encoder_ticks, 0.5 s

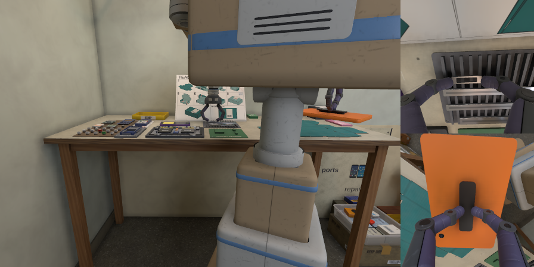R joints 112 19 -116 117 -64 9 36, 333 -165 939, 0 0 -100, -87 50 0, 10, tips 0 -13 144, 0 14 145. L joints 83 18 -123 33 -63 24 -134, 506 362 811, 0 0 -100, 39 -92 0, 41, tips 0 29 130, 0 -29 131. Torso joints 524. Base. Camera -552 -9 1029, 89 38 -25, 39 -92 1
3318,2260,727,3380,1317,2146,2459,10,0,-13,144,0,14,145,2995,2249,649,2418,1335,2326,527,41,0,29,130,0,-29,131,524,0,0,2048

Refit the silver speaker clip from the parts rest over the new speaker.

3319,2260,727,3381,1317,2147,2459,0,0,23,119,0,-35,103,3007,2262,662,2443,1325,2312,529,26,0,19,126,0,-14,125,524,0,0,2048
